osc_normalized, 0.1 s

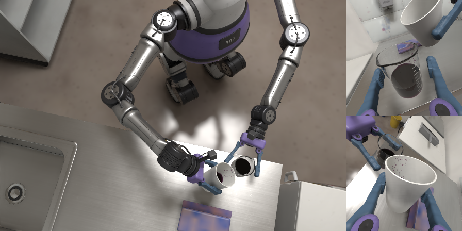R 628 -412 109, 60 46 -65, 76 -57 31, 77. L 647 -303 47, 55 -82 -17, -83 -56 0, 100. Camera 607 -551 1141, -23 12 -97, 53 85 -2

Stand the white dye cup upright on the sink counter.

[-0.029, -0.109, -0.013, 0.076, -0.017, -0.039, -0.36, 0.000, 0.000, 0.000, 0.000, 0.000, 0.000, -1.00]
